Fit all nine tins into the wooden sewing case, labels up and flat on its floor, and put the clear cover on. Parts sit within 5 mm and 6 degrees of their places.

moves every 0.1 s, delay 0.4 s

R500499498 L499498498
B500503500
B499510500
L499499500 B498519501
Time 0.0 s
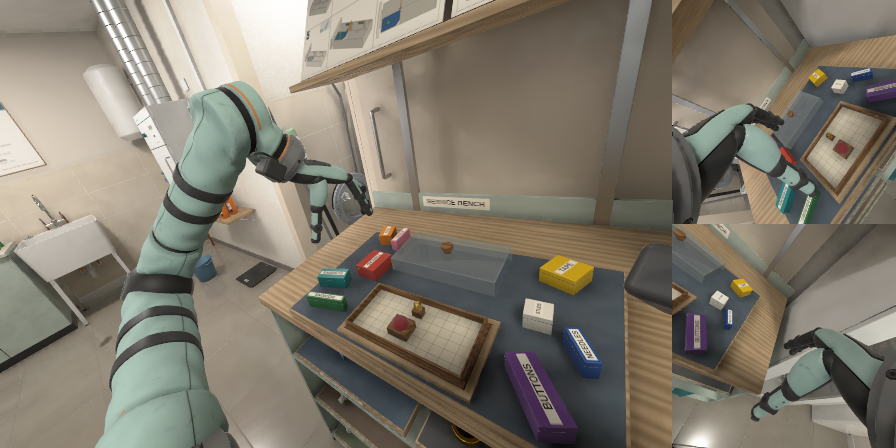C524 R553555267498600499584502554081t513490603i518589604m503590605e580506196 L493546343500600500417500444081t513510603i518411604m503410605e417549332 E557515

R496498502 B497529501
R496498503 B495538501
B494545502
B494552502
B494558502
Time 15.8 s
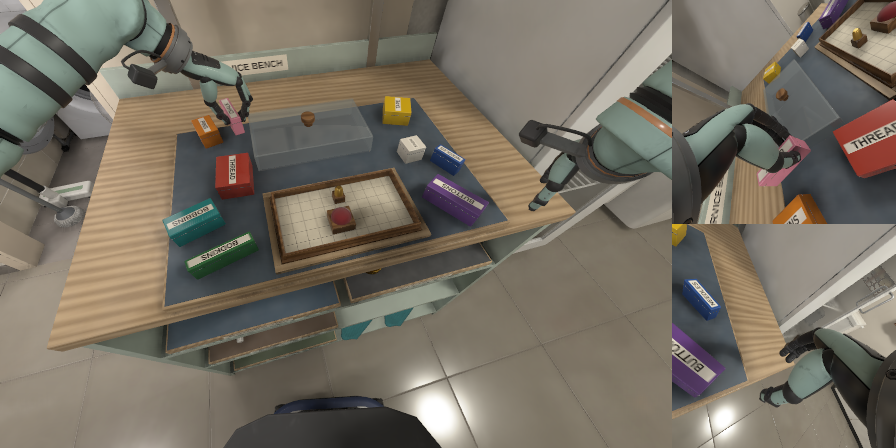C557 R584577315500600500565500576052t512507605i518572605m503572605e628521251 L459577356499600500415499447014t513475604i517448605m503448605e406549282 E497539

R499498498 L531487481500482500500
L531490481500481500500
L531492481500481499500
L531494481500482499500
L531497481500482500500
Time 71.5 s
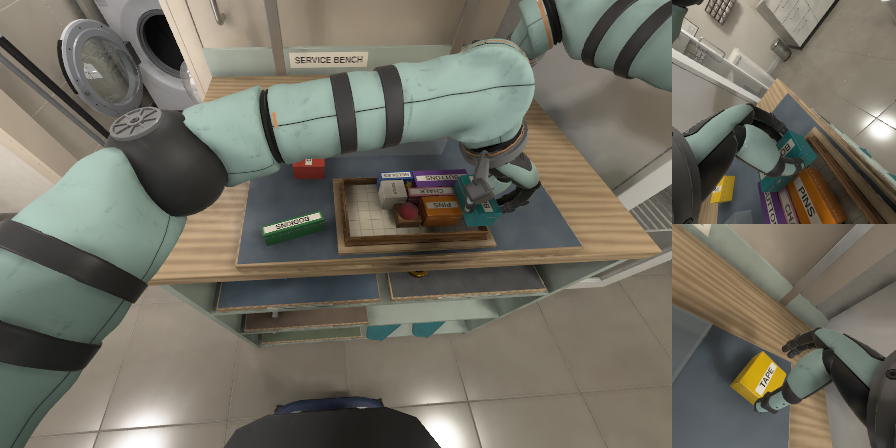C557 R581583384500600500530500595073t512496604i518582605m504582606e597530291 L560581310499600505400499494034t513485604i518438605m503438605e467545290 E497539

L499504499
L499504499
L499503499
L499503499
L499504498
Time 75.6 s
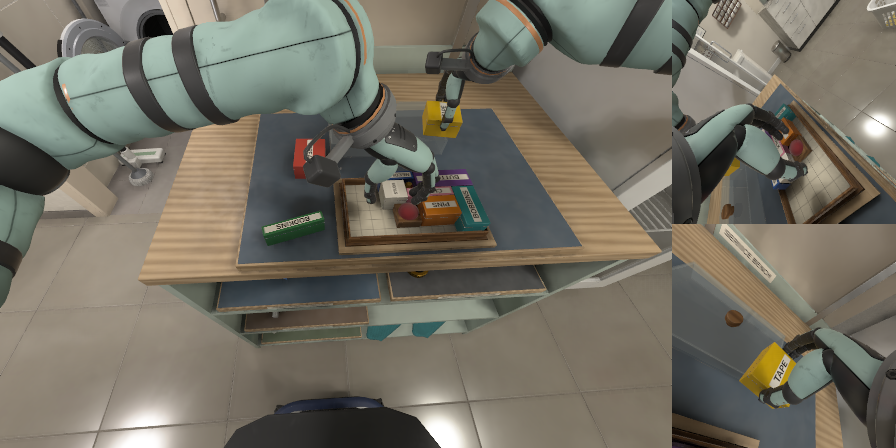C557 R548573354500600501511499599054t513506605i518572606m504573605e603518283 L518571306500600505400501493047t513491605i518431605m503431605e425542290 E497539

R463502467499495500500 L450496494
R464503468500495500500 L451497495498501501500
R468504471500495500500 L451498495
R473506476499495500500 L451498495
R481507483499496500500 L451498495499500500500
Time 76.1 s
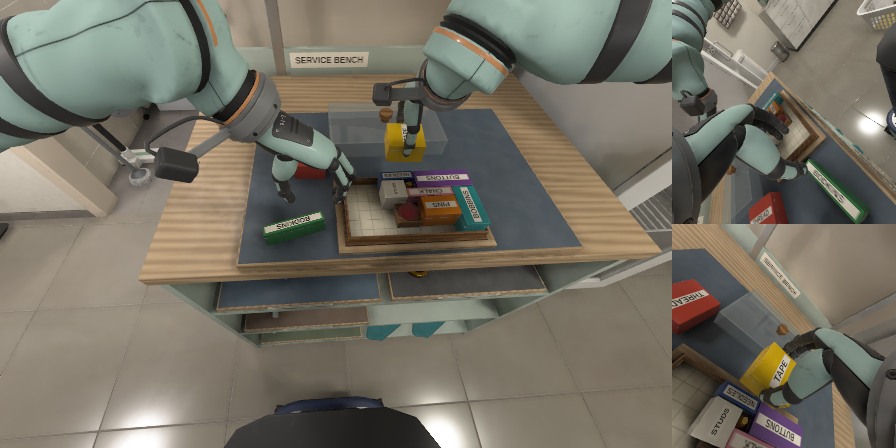C557 R528574336501600500501500600054t513506605i518572606m504573605e596514285 L491569303500600504400501493047t513491605i518431605m503431605e401542279 E497539

R489507489500497501500 L451499495
R496505494500498501500 L451499496498500501500
L453499496
L457499496
L463500496
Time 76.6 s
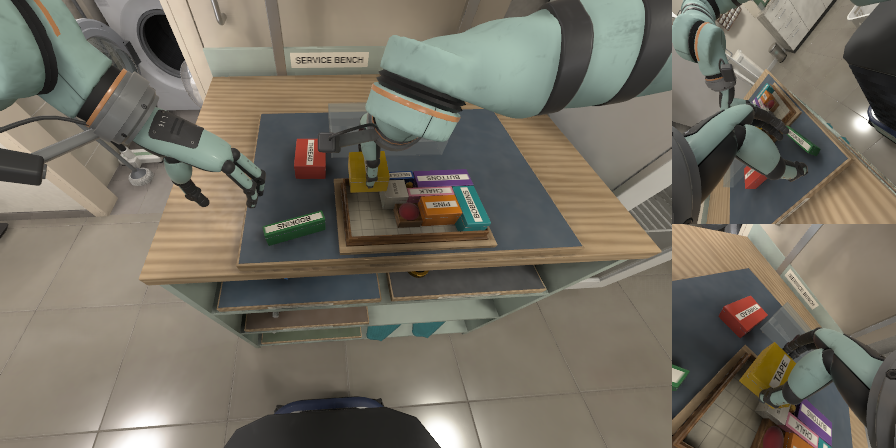C557 R515578325501600500493500600054t513506605i518572606m504573605e589514289 L464568300501600503400501494047t513491605i518431605m503431605e383541259 E497539

L473500497
L484499498499500500500
L493499498
R501499499
L501498499
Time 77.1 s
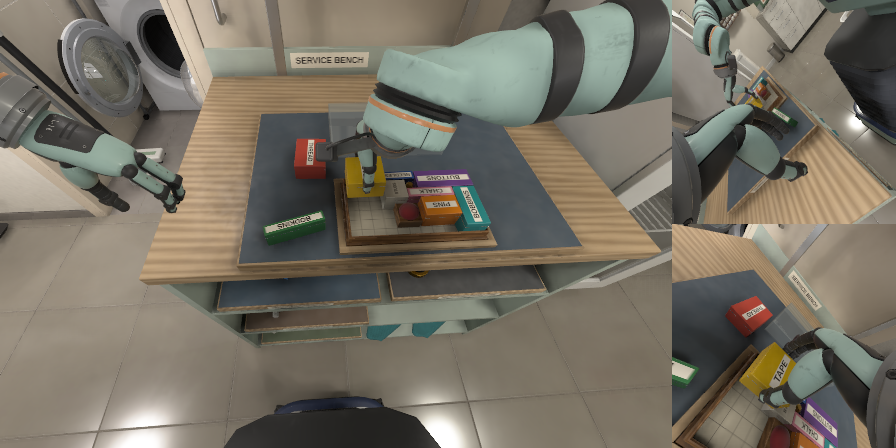C556 R515579325500600500492500600054t513506605i518572606m504573605e589514290 L443569298500600501400500494047t513491605i518431605m503431605e375537243 E497539

hold
hold
hold
R502498499 L501499499
L502499499
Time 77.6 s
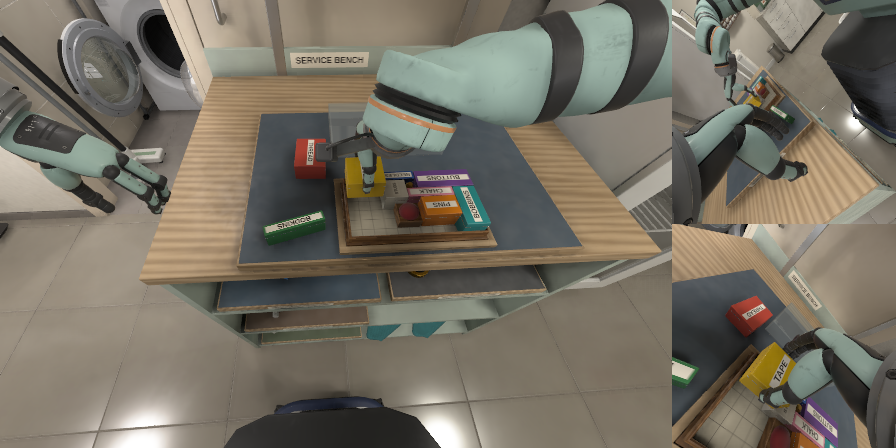C556 R515579325500600500492500600054t513506605i518572606m504573605e589514290 L441569298500600501400500494047t513491605i518431605m503431605e375537241 E497539

R502499500
hold
hold
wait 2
R502499499500499502500
R502501499
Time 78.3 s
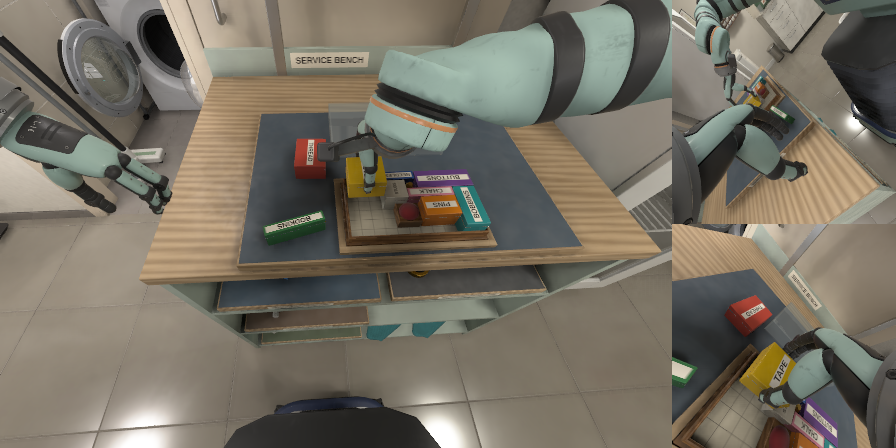C556 R515579325500600500492500600054t513506605i518572606m504573605e589515290 L441569298500600500400500494047t513491605i518431605m503431605e375537242 E497539

R502503499
R501504499
R500504499
R501504499
R502504499
R502503499
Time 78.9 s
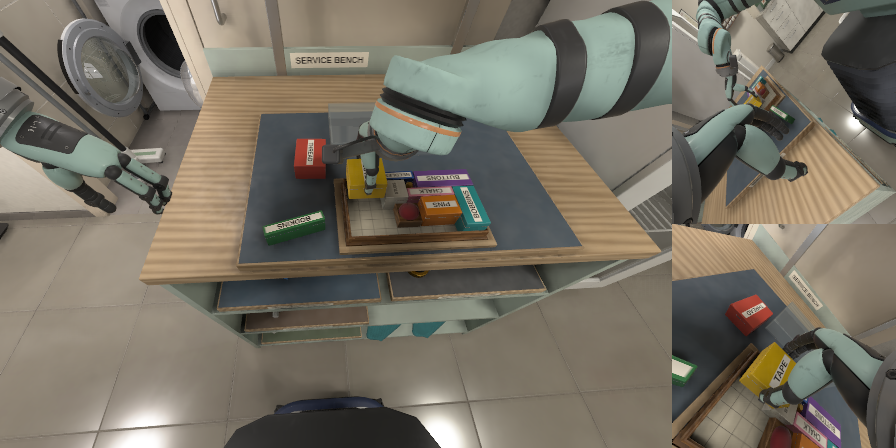C556 R516581325499600500491500600054t513506605i518572606m504573605e590516290 L441569298500600500400500494047t513491605i518431605m503431605e375537241 E497539

R502503498
R502504499
R501504499
R501504499
R501504499t500516499i499490499m501494500
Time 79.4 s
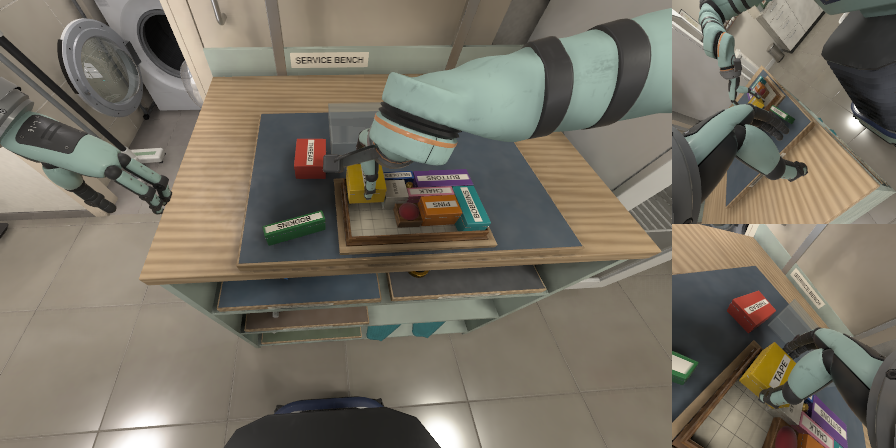C556 R516583325499600500491500600054t513506605i518572606m504573605e590517290 L441569298500600501400500494047t513491605i518431605m503431605e375537241 E497539

R501504500
R500504501
R500504501
R501504499
R501502498
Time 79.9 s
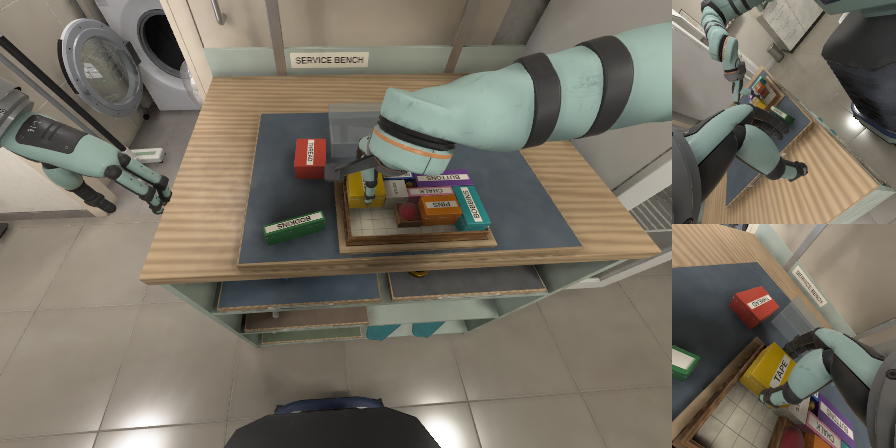C556 R516587325499600500491500600054t513506605i518572605m504573606e590519291 L441569298500600501400500494047t513491605i518431605m503431605e375537241 E497539

hold
hold
R501500499t501511500i499494500m500496500 L503499501500496500500t500503500i500496500m500496500
Rt500502500i500498500m500499500 L507499505500492500500t500509500i500491500m500491500
Rt500499500i500501500m500501500 L512500509500488500500t500514500i500486500m500486500
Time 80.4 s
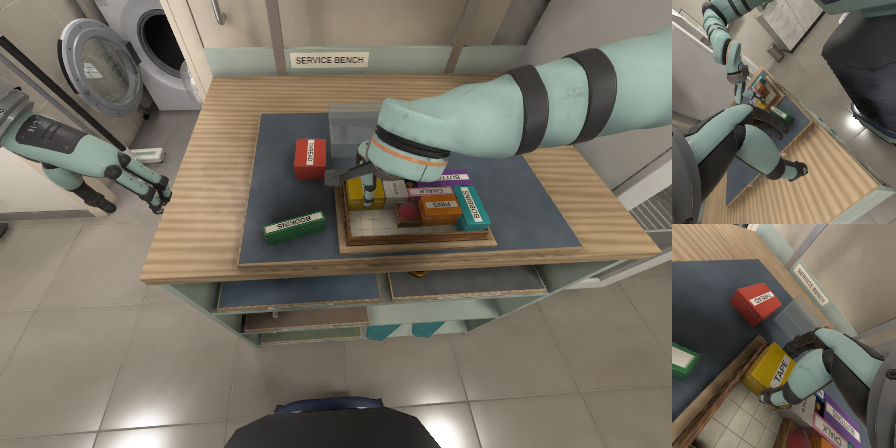C556 R516589326499600500491500600054t512506605i518572605m504573606e589520292 L441569298500600501400500494047t513491605i518431605m503431605e375537242 E497539

R501500500t500499500i500501500m500501500 L517501513500484500500t500516499i500487500m500484500e505500513
Rt500498500i500502500m500502500 L520502517500483500500t500512499i500491500m500488500e507503518
R501498499t500498500i500503500m500503500 L523503519501483500500i500494499
R501493499t500495500i500505500m500505500 L524503520501482500500
R501486499t500496500 L524503520501482500500
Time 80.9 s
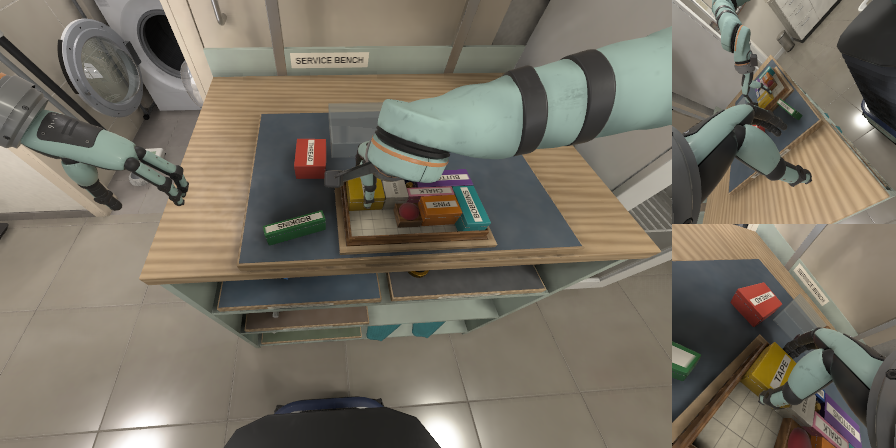C556 R516589326499600500491500600058t512504604i518574605m504574606e590521292 L446570303500600500403500476075t513504605i518417605m503417606e376537245 E497539

R502482502501503500500m499502500 L524504520501483500500
R503479508501507500500t501503500i500497500m499497499 L524505520501483500500
R506480517500512500500t501509500i500491500m499491499 L524506520501482500500
R508484526500515500500t500512500i500488500m500488500 L523506520501482500500
R510488532500516500500t500503500i500498500m500499500 L523506520501483500500
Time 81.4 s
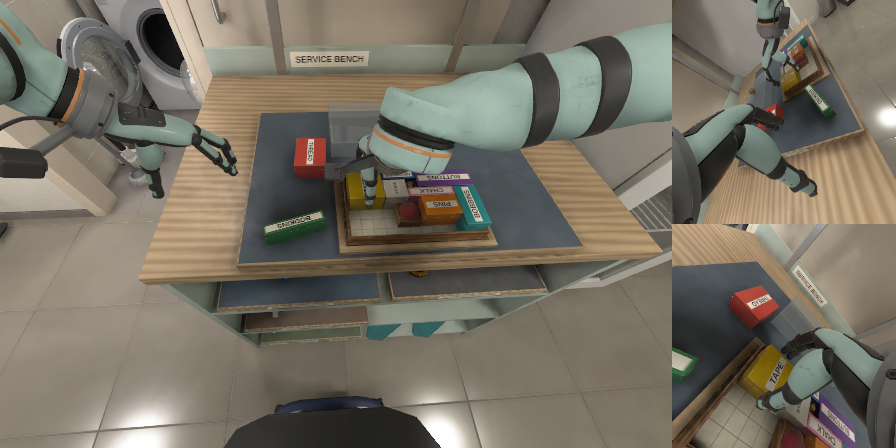C557 R516584326499600500493499600067t512499604i518579605m504579606e590518291 L458572314500600499416500446081t513510603i518411604m503411606e382540257 E497539

R511490536500516500500t500508500i500496500m500498500 L524506521501483500500
R512492537500516499500t500503500m500497500 L524505520501482500500
R512494537501516499500t500499500i500499500m500498500 L524505520501482500500
R511496537501516500500t500505500i500496500m500497500 L523505520501483500500
R511498537501516500500t500501500i500499500 L523505520501483500500
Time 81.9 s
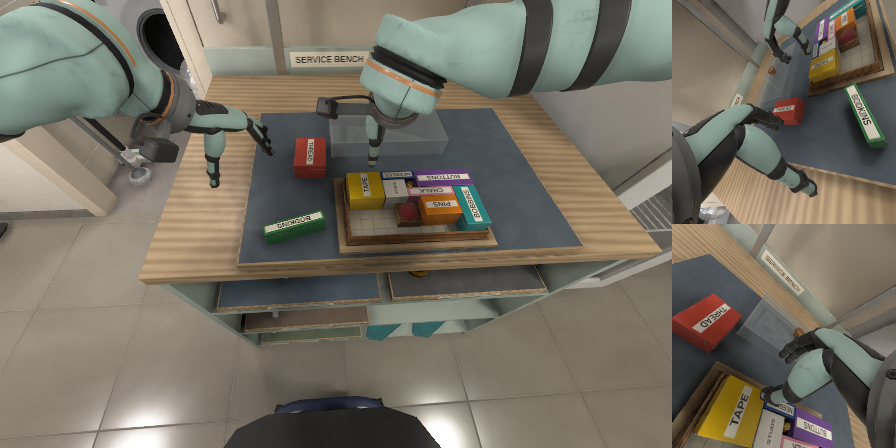C557 R520577342498600500520501598049t513509605i518570605m503571605e585515291 L470576326500600499438499421081t513511603i518411604m503411606e392541271 E497539

R512500537501516499500t500505500i500496500 L523505520501482500500
R511500535501516499500t500499500i500501500 L523504520501482500500
R509500528501515499500 L523503519502483501500
R506500520502513500500 L522503518501483501500
R504500511502509500500 L518502514501483500500
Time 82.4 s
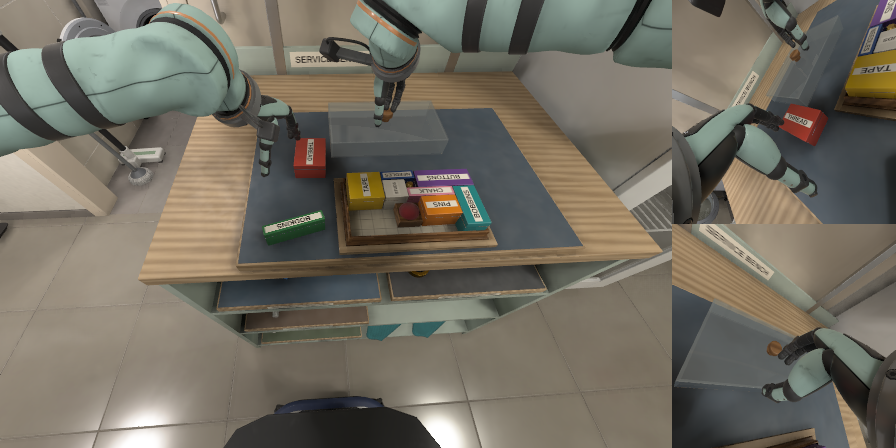C557 R526576363499600499549501587040t513513605i517566605m503567605e573519295 L483580338500600499468499405081t513511603i518411604m503411606e408540283 E497539

R502500503501504499500 L513500510501485500500
R500499499 L507499505501491500500
R500498499501500500500 L503499501501496500500
L501499500501498500500
hold
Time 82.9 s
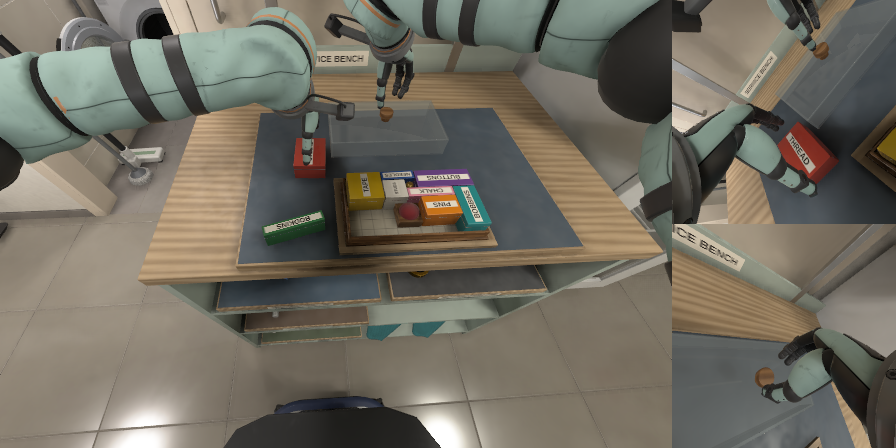C557 R529576373500600500566501575042t513512605i517567605m503567605e563523298 L493582347500600499499499400081t513511603i518411604m503411606e425539290 E497539

hold
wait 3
R500498498 L499498498
hold
hold
hold
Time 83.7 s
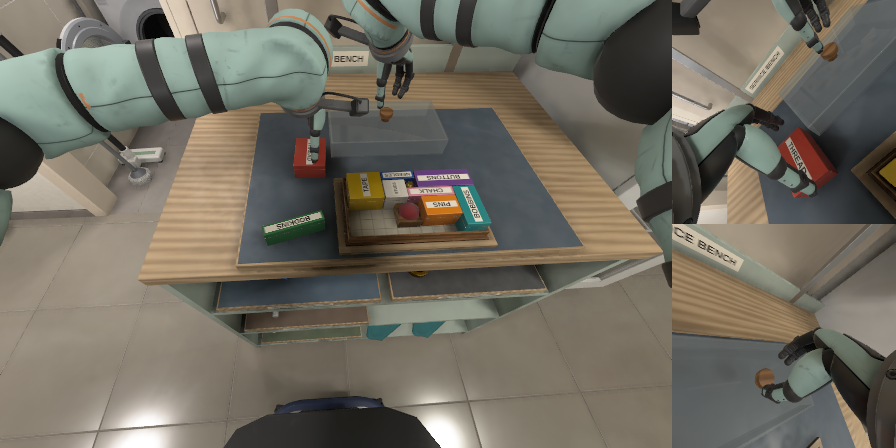C557 R529576373500600500566500575042t513512605i517567605m503567605e563523298 L494582348500600500503500400081t513511603i518411604m503411606e427539291 E497539

L500504499
L500509499
L500513498
L500515498
L500512499
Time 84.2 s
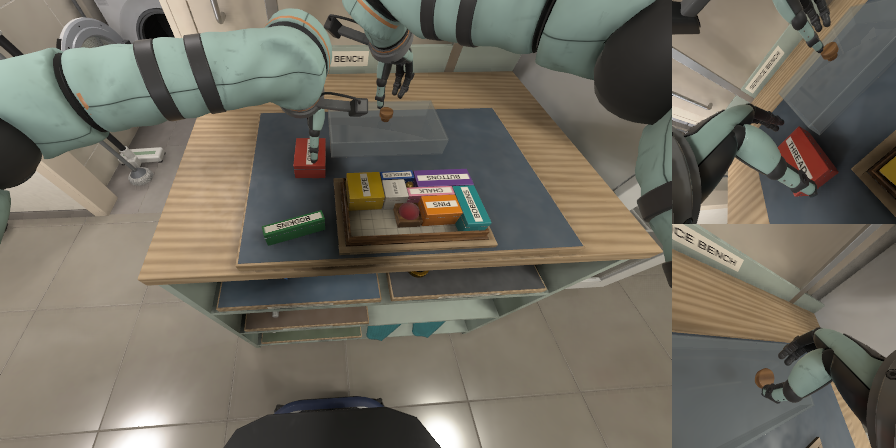C557 R529576373500600500566500575042t513512605i517567605m503567605e563523298 L494583348500600500503500400081t513511603i518411604m503411606e427539291 E497539

R500498498 L500507499
hold
hold
Lt500492502i500502501m500502500
Lt500490501i500505501m500505500
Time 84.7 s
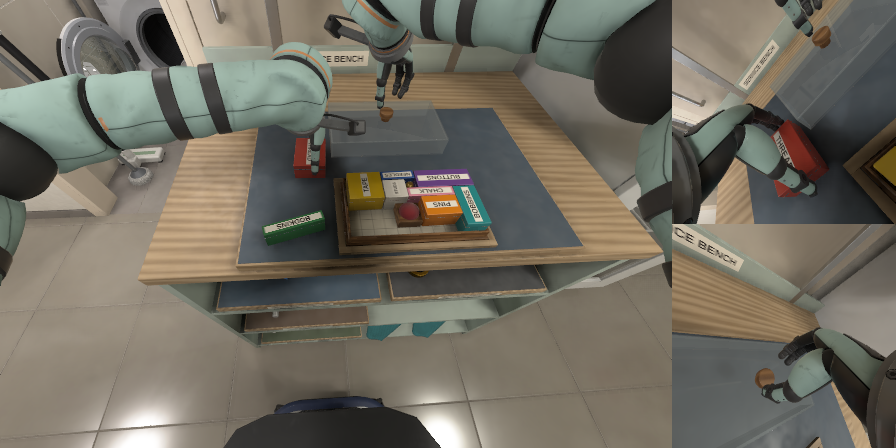C557 R529576373500600500566500575042t513512605i517567605m503567605e563523298 L494591348500600500503500400081t513511603i518411604m503411606e427543291 E497539

L499499499
Lt499500500i500502500m500504500
L500498499t500497501i500502501m500500499
Lt500490501i500505501m500501500
Lt501483501i500509502m500503500
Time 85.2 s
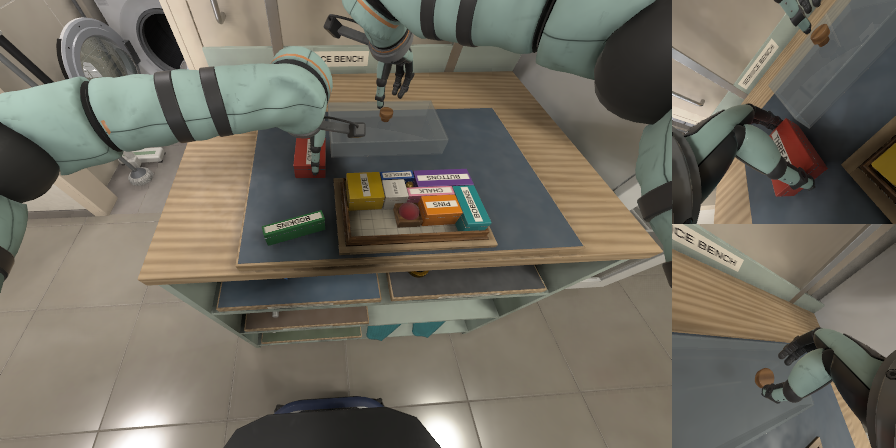C557 R529576373500600500566500575042t513512605i517567605m503567605e563523298 L494591348500600500503500400077t513504604i518414605m503414605e427543291 E497539

Lt501481501i500512502m500505501
Lt500483501m500506501
Li499512502
hold
hold
L500493498
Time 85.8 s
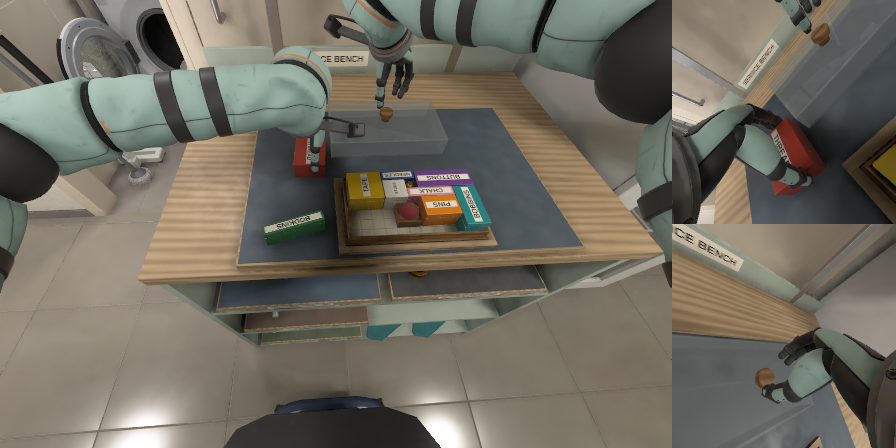C557 R529576373500600500566500575042t513512605i517567605m503567605e563523298 L494591348500600500503500400075t513502604i518415605m503415605e427543291 E497539

L500486498
L500479498500501500500
L501474497500503500500
L503472494500509500500
L505472490500514500500
L508476486500517500500
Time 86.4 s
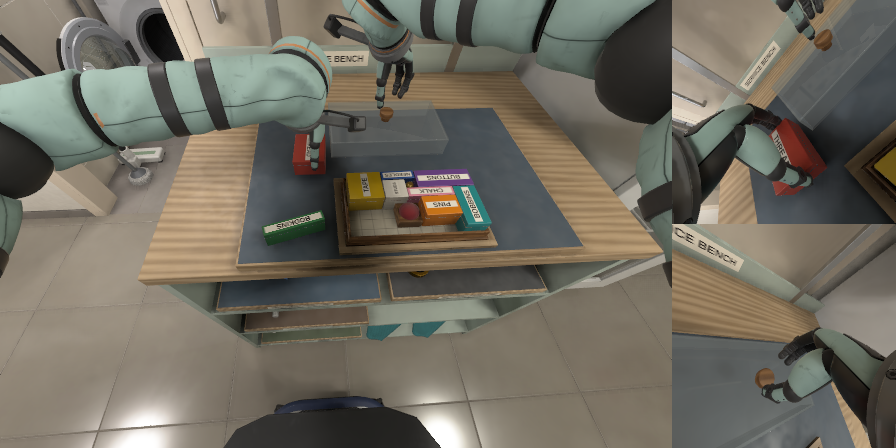C557 R529576373500600500566500575042t513512605i517567605m503567605e563523298 L494586348500600500503500400075t513502604i517415605m503415605e427541291 E497539

L510480482500518500500
L511483480500518500500
L512486480499519500500
L512489480499519500500
L512492479500519499500t502483501
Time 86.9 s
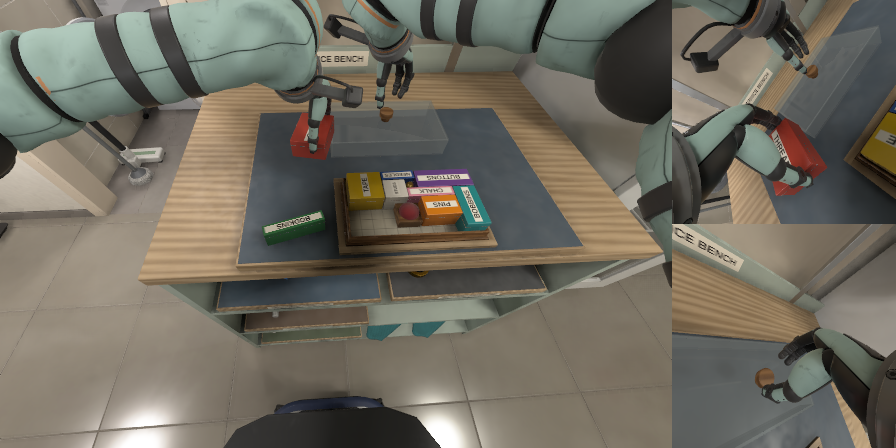C557 R529576373500600500566500575042t513512605i517567605m503567605e563523298 L497573342500600500477500403075t513502604i517415605m503415605e423536289 E497539

L512495479500519499500
L512497480500518500500
L512500480499518500500
L512502479499519500500
L512503479500519500500
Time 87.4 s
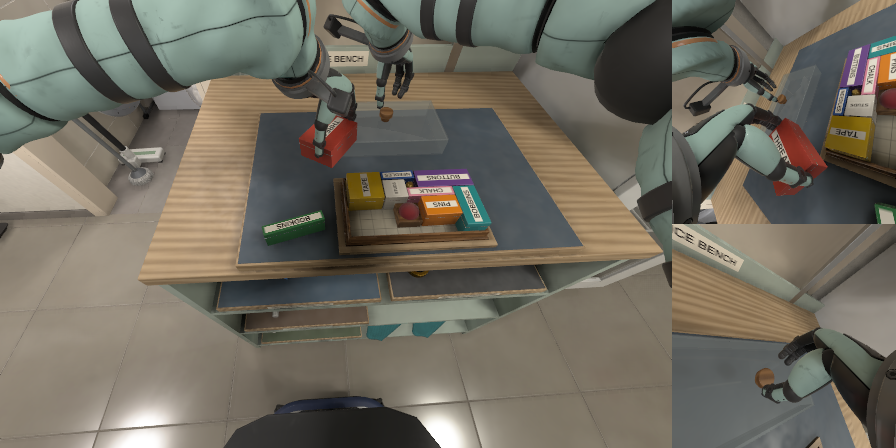C557 R529576373500600500566500575042t513512605i517567605m503567605e563523298 L504568331500600501443501418075t514502604i517415605m503415605e421537288 E497539

L512504480500518500500
L512505479499518500500t499483501i500511502
L512506479499519500500
L512507480500519500500
L511507480500518499500
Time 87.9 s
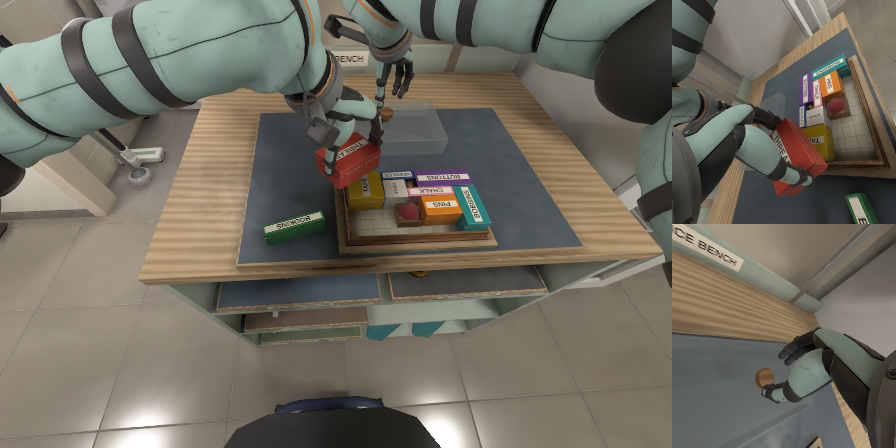C557 R529576373500600500566500575042t513512605i517567605m503567605e563523298 L511570321500600500418500443075t514502605i517415605m503415606e422542289 E497539

L511507481500518499500
L509507484500518500500
L506507488500515500500
L504506493500510500500
L502504496499505500500
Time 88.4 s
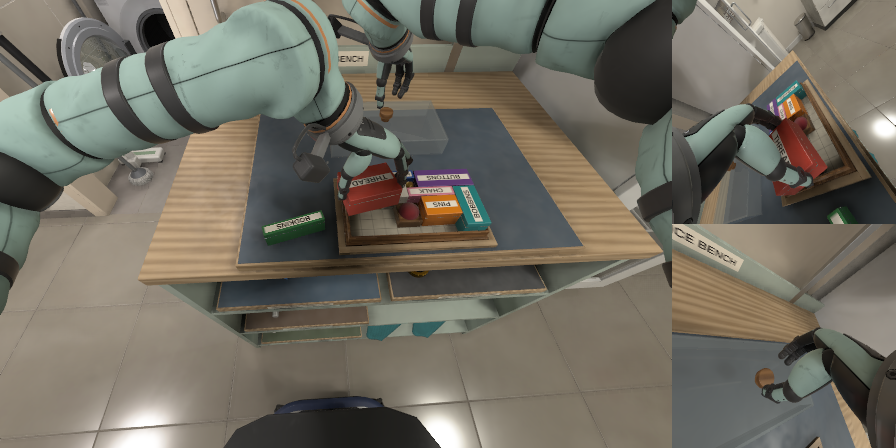C557 R529576373500600500566500575042t513512605i517567605m503567605e563523298 L518575310501600500403501475075t513502604i518415605m503415606e425549291 E497539

hold
hold
hold
L500499499502500500500
L500500499505500500500
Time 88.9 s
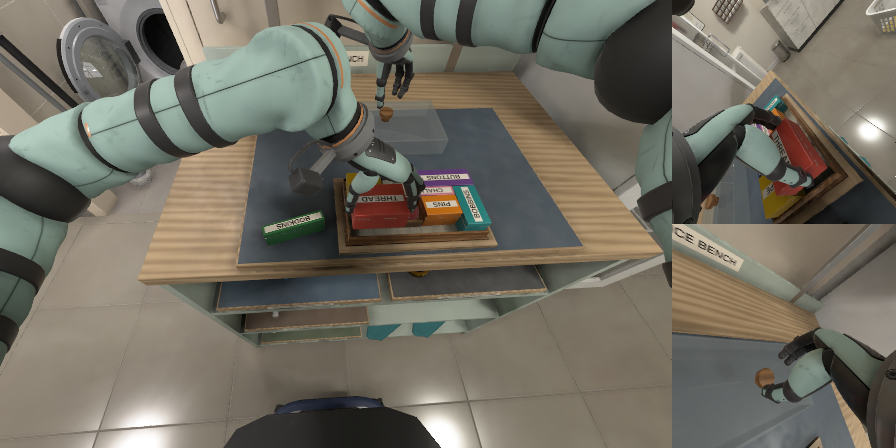C557 R529576373500600500566500575042t513512605i517567605m503567605e563523298 L520578307500600499400500492075t513502604i518415605m503415606e428553291 E497539

L500501499505499500500
L499502499502499498500
L498504498501500496500
L498504498500500495500
L499504499500500496500
L500504500
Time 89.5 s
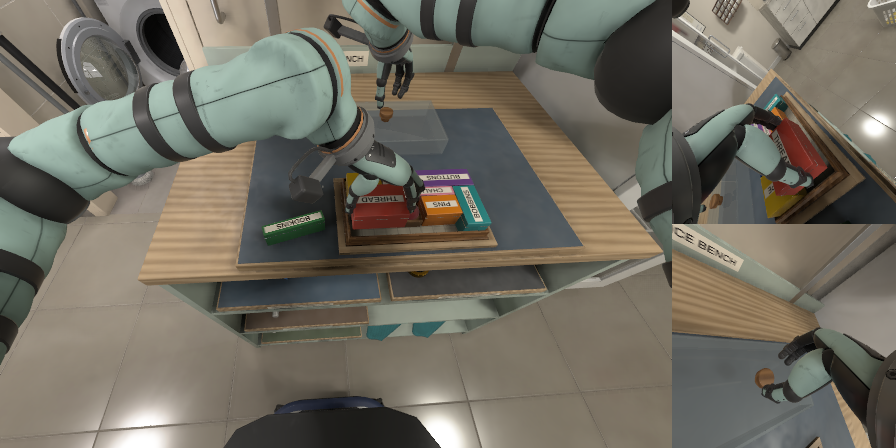C557 R529576373500600500566500575042t513512605i517567605m503567605e563523298 L520579307501600505400501491075t513502604i518415605m503415606e426554291 E497539

L500503501
L500503501
L500504499t501483501
L500504499
L499503499
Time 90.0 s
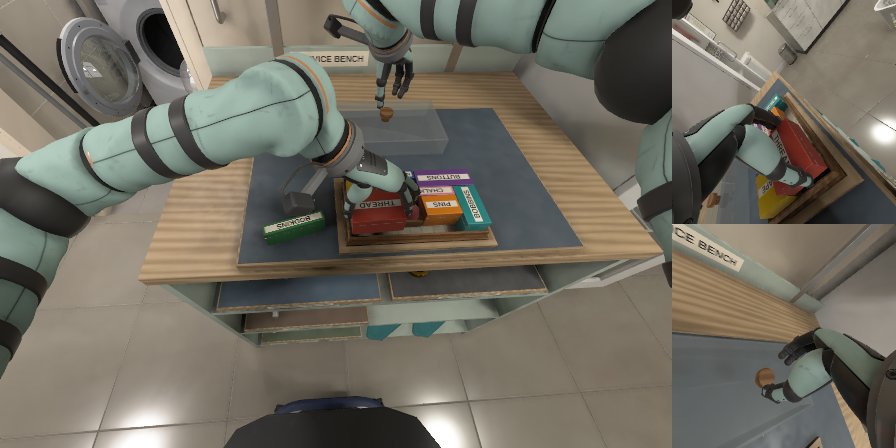C557 R529576373500600500566500575042t513512605i517567605m503567605e563523298 L519582307507600505401507491075t513502604i518415605m503415606e424559289 E497539

L499503498
L500503498
L501504499500500502500
L501503499500500504500
L502503499500500505500
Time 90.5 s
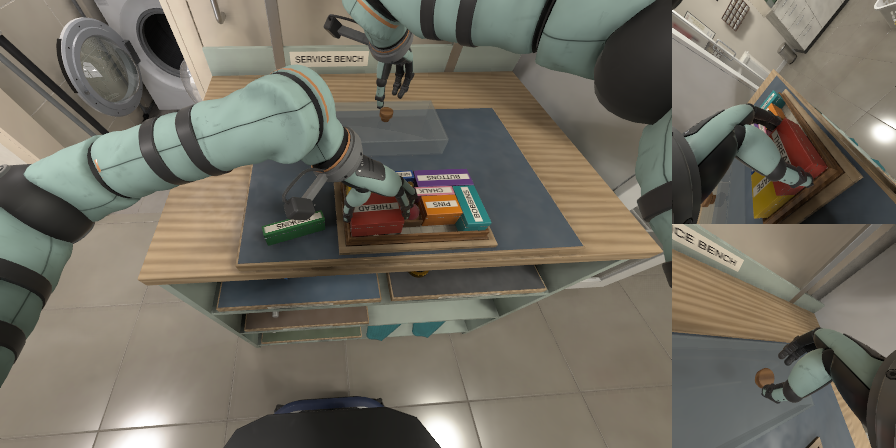C557 R529576373500600500566500575042t513512605i517567605m503567605e563523298 L519585308507600505401507491075t513502604i518415605m503415605e424561289 E497539

L502503499500500504500
L501502499500500502500
hold
L500500499500500501500
hold
